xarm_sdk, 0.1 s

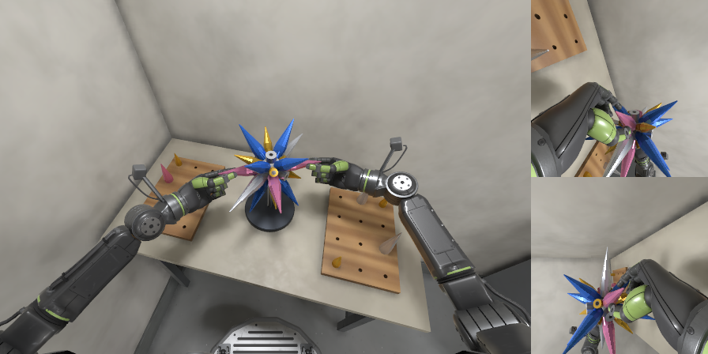R 507 -110 947, -3 98 19, 81 14 -57, 22, tips 15 21 124, 15 72 125, 6 43 74, -10 41 66, -21 39 59. L 476 85 947, 29 -94 18, -78 -12 62, 23, tips 15 -21 124, 15 -73 125, 6 -43 74, -10 -40 66, -22 -39 60. Base. Head 0 52. Camera 97 0 1417, 61 0 -79, 0 -100 0
right.set_servo_cartesian([506.7, -110.2, 946.9, -71.8, -53.2, -12.9])
right.set_gripper_position(191)
right.move_thumb(14.9, 21.0, 124.0)
right.move_index(15.5, 71.8, 125.1)
right.move_middle(6.1, 43.3, 74.2)
right.move_ring(-10.4, 40.5, 65.9)
right.move_little(-21.3, 39.4, 59.2)
left.set_servo_cartesian([475.8, 85.3, 946.8, 73.6, -49.8, 29.6])
left.set_gripper_position(200)
left.move_thumb(15.1, -21.0, 123.9)
left.move_index(15.1, -73.5, 125.5)
left.move_middle(6.1, -43.5, 74.2)
left.move_ring(-9.5, -40.0, 65.9)
left.move_little(-21.6, -38.9, 59.7)
base.move(0.0, 0.0, 0.0)
head.move(0.0, 52.0)

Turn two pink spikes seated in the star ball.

right.set_servo_cartesian([502.6, -89.4, 946.8, -71.9, -53.3, -12.8])
right.set_gripper_position(152)
right.move_thumb(14.9, 24.0, 124.0)
right.move_index(15.4, 68.8, 125.1)
right.move_middle(6.0, 43.2, 74.2)
right.move_ring(-10.4, 40.5, 66.1)
right.move_little(-20.9, 39.5, 59.3)
left.set_servo_cartesian([479.8, 64.1, 946.7, 73.8, -49.9, 29.5])
left.set_gripper_position(151)
left.move_thumb(15.1, -24.9, 123.9)
left.move_index(15.1, -69.5, 125.5)
left.move_middle(6.0, -44.0, 74.1)
left.move_ring(-9.5, -40.3, 65.1)
left.move_little(-20.7, -39.2, 60.0)
head.move(0.0, 52.1)
